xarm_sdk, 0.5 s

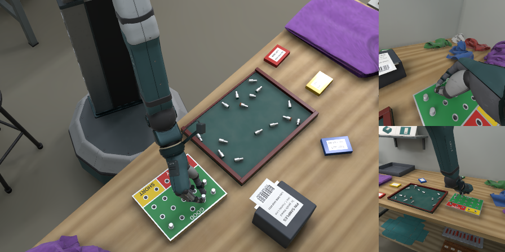R 737 49 55, 35 46 -81, 81 -59 1, 0, tips 14 36 124, 16 58 125, 6 45 63. Camera 1164 -145 1133, -50 19 -84, 38 93 -1
arm.set_servo_cartesian([736.9, 48.6, 55.1, 179.4, -35.4, 54.2])
arm.set_gripper_position(2)
arm.move_thumb(14.1, 35.9, 124.2)
arm.move_index(16.3, 57.6, 125.1)
arm.move_middle(6.3, 44.8, 63.1)

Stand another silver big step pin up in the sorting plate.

arm.set_servo_cartesian([736.7, 47.2, 51.9, 179.0, -35.3, 54.3])
arm.set_gripper_position(0)
arm.move_thumb(15.1, 40.9, 123.2)
arm.move_index(16.3, 52.6, 124.1)
arm.move_middle(6.3, 43.7, 66.1)
